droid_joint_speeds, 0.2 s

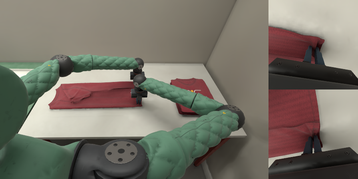R joints 60 62 -78 117 -109 83 52, 645 -330 817, 0 0 -100, 5 -100 0, 7. L joints 85 -11 -109 54 96 -72 -112, 833 -322 817, 1 0 -100, 4 -100 0, 12. Torso joints 685. Base. Camera -12 -269 1625, 70 -3 -72, -2 -100 2

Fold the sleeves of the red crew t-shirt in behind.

[-0.01, 0.00, 0.00, 0.00, -0.01, -0.01, 0.00, 0.97, -0.01, 0.01, 0.02, -0.02, 0.02, -0.01, -0.03, 0.93, 0.000, 0.000, 0.000, 0.00]
